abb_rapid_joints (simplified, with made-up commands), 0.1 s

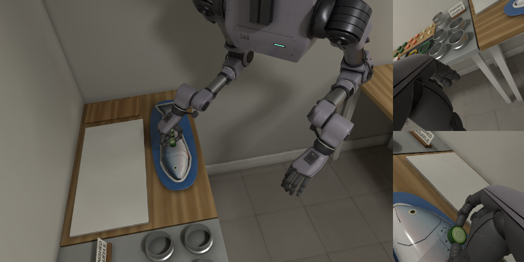R joints -35 -4 120 -17 -48 31, 284 -287 101, 7 7 -100, 90 -43 3, 13, tips 15 26 108, 22 63 109, 5 44 68, -12 41 61, -27 38 56. L joints -45 5 139 19 -60 -26, 219 235 149, 0 0 -100, -90 44 0, 96, tips 15 12 123, 26 -105 124, 5 -106 125, -16 -106 122, -40 -102 103. Torso joints 710. Base. Camera 933 401 1027, -56 -47 -68, -59 81 -8
T_ROB_R: MoveAbsJ [-35.2,-3.7,120.0,-17.0,-47.8,31.1], v10, fine, tool0;
T_ROB_R: g_MoveTo 13.0;
T_ROB_R: Set_thumb [15.5,25.6,108.1];
T_ROB_R: Set_index [22.3,63.0,109.4];
T_ROB_R: Set_middle [5.0,44.2,68.0];
T_ROB_R: Set_ring [-11.5,41.1,60.9];
T_ROB_R: Set_little [-27.3,38.3,55.6];
T_ROB_L: MoveAbsJ [-45.4,4.8,139.4,18.6,-59.9,-25.8], v10, fine, tool0;
T_ROB_L: g_MoveTo 96.0;
T_ROB_L: Set_thumb [15.0,12.0,123.1];
T_ROB_L: Set_index [25.9,-105.4,124.4];
T_ROB_L: Set_middle [5.0,-106.2,125.3];
T_ROB_L: Set_ring [-16.1,-106.3,121.7];
T_ROB_L: Set_little [-39.7,-102.0,103.2];
Set_torso [709.7];
Set_base [0.0,0.0,0.0];

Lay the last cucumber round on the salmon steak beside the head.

T_ROB_R: MoveAbsJ [-35.2,-3.6,118.7,-17.2,-46.7,31.7], v60, fine, tool0;
T_ROB_R: g_MoveTo 10.8;
T_ROB_R: Set_thumb [15.5,26.4,107.3];
T_ROB_R: Set_index [22.4,61.0,108.6];
T_ROB_R: Set_middle [5.0,44.2,67.9];
T_ROB_R: Set_ring [-11.4,41.1,60.8];
T_ROB_R: Set_little [-27.0,38.4,55.5];
Set_base [-0.1,-0.2,0.0];
